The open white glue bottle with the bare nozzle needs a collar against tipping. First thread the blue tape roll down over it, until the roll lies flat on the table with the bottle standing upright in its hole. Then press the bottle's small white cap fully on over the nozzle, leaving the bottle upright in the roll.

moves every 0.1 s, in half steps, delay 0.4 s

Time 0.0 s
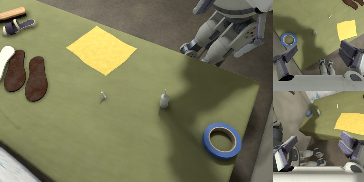C557 R509581462510557418410541517120e527570569 L540576337457590504449472581120e543532398

hold
L502516491498496499500
L505542476495490496492
L509570460494484492500
L508584451492478491474
L511592448491476489500
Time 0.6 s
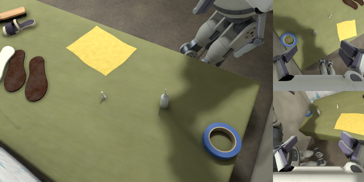C557 R509580462510557418410541517120e527570569 L540576337457590503448472581120e543532398

L511592448491476489474
L511594448489476488500
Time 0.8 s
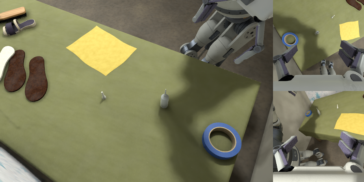C557 R509581462510557418410541517120e527570569 L541583333459591500443475578112e541535396

L511592448489478488472
L511594451489478488500e470564476
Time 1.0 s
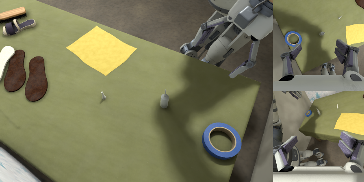C557 R509581462510557418410541517120e527570569 L541592327462592494436479574094e538539394

L512594452489476491480e472568478
L510592455489476491500
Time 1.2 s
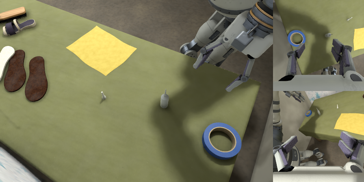C557 R509581462510557418410541517120e527570569 L543602322467594488429484569075e534545391

L509588460489478491500
L506580468491482492500
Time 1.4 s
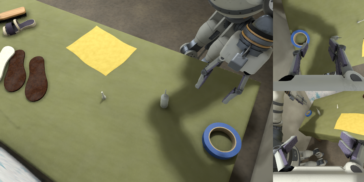C557 R509581462510557418410541517120e527570569 L544612317472594483424489564056e532551388

L505570476492486493500
L503556484495492496500
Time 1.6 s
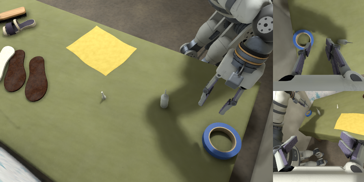C557 R509581462510557418410541517120e527570569 L545621312477595478418493557045e529558385

L502544491
L501528496
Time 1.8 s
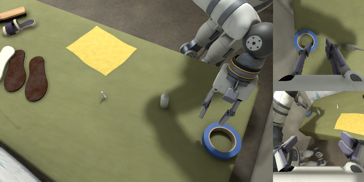C557 R509581462510557418410541517120e527570569 L546630309481595474415497552045e528564384

L498512499
hold
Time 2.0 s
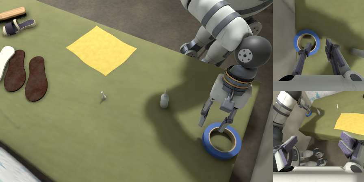C557 R509581462510557418410541517120e527570569 L546636307484595472413499549045e527568383

hold
L500500500
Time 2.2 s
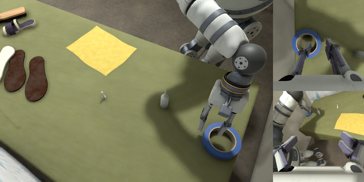C557 R509581462510557418410541517120e527570569 L546639306484594472413500549045e527569382

hold
hold
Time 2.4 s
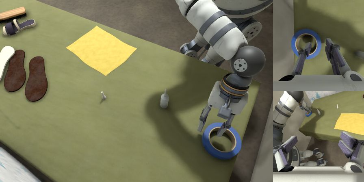C557 R509581462510557418410541517120e527570569 L546639306484594471413500549045e527570382

L498522499
L497544497
L497550497
L497540497
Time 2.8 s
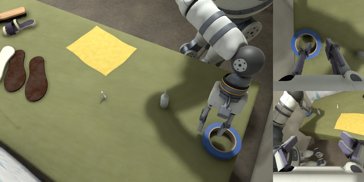C557 R509581462510557418410541517120e527570569 L546640306484594471413500549045e527570382

L500522500
hold
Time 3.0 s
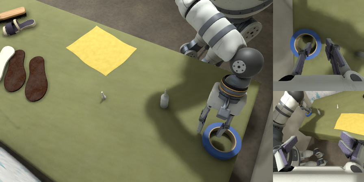C557 R509581462510557418410541517120e527570569 L546644306484594471413500549045e526572381

hold
L500500500500500500460
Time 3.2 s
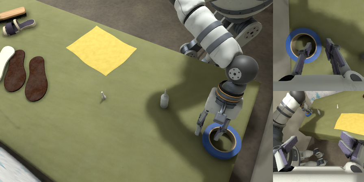C557 R509581462510557418410541517120e527570569 L545648306484594472413500549045e526575381

L500500500500500500460
L500500500500500500460
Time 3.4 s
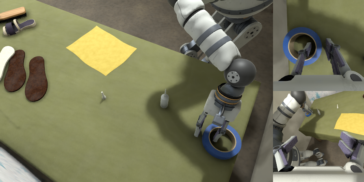C557 R509581462510557418410541517120e527570569 L546649306484594471413500549045e526575380

L500500500500500500460
L500500500500500500473
hold
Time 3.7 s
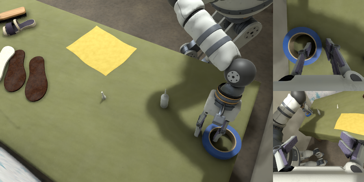C557 R509581462510557418410541517120e527570569 L546649306484594471413500549045e526575380

hold
hold
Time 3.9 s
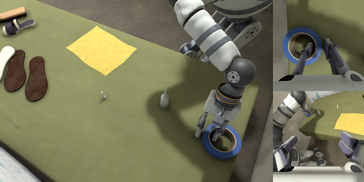C557 R509581462510557418410541517120e527570569 L546649306484594471413500549017e526575380

hold
hold
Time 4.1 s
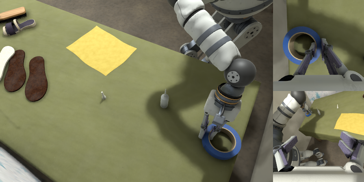C557 R509581462510557418410541517120e527570569 L546649306484594471413500549016e526575380

Le503488497
Le509456492
Le520434480
Le527426478
Le532430475
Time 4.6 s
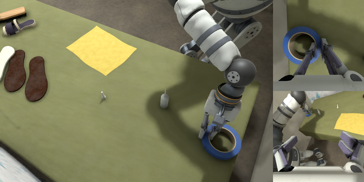C557 R509581462510557418410541517120e527570569 L546649306484594471413500549016e526574380

L497482500e529434488
L496452505500502500500e519446509
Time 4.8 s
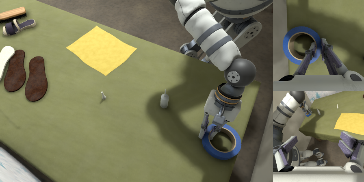C557 R509581462510557418410541517120e527570569 L546649306484594471413500549016e528568378

L489420512500506500500e511446533
L480408520500510500500
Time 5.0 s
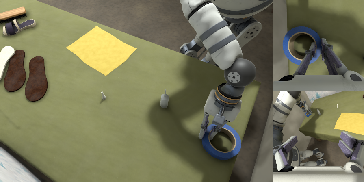C557 R509580462510556418410541517120e527570569 L546649306484594471413500549016e532561376

L465406533501514498500
L452416546501516498500
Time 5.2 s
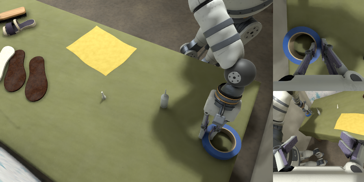C557 R509581462510557418410541517120e527570569 L545647306483594471413500549016e534555376

L441432558500516500500
L432448565500516500500
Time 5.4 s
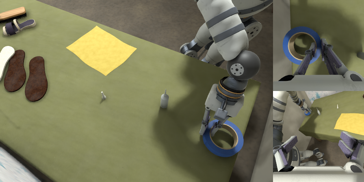C557 R509581462510557418410541517120e527570569 L544638308483594472414500551016e535549381

L425462573500516500500
L423476576501516498500
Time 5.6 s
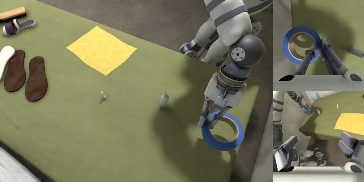C557 R509581462510557418410541517120e527570569 L540629311482594473417500555016e535545388

L423486576502514501500e503498572
L427496574502514501500e512490559
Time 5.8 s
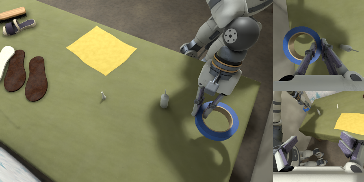C557 R509581462510557418410541517120e527570569 L534622317480594473420500560016e534543397

L432500568502514501500e520480544
L441500558503512500500e524472527
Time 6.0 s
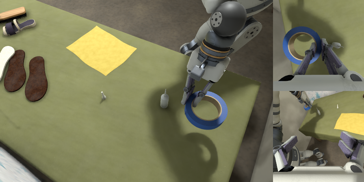C557 R509581462510557418410541517120e527570569 L527619325479594474423501564016e533544406

L452498546502510501500e525470514
L464500535e522474508
